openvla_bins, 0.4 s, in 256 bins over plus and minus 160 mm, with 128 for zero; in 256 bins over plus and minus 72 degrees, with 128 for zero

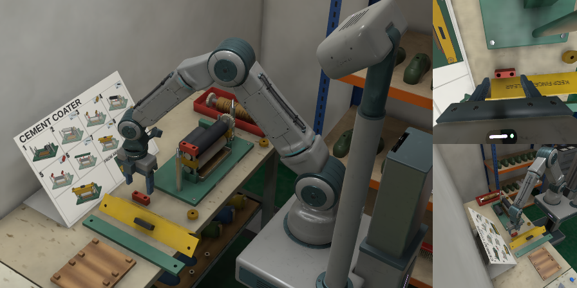R -226 121 1685, -1 78 62, 83 35 -43, 68. Base. Camera 1208, 1 -78 -62

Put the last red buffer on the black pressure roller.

128 151 146 128 127 127 158 128 128 128
